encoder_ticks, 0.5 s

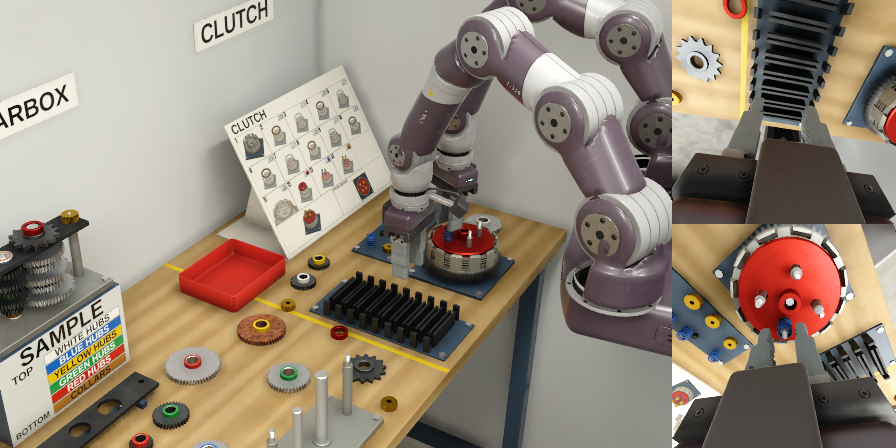R joints 1 29 32 99 1 20 121, 419 -196 118, 0 1 -100, -84 54 0, 26. L joints -25 38 19 96 0 28 17, 427 14 135, -1 0 -100, -14 -99 0, 45. Torso joints 855. Base. Camera -35 1343 1019, 36 -79 -50, -91 -41 0
2061,2373,2413,3178,2057,2274,3424,26,1759,2476,2263,3135,2052,2370,2243,45,855,0,0,2048

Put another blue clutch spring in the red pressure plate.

2075,2546,2310,2949,2055,2435,3377,29,1759,2477,2263,3134,2052,2370,2243,45,855,0,0,2048
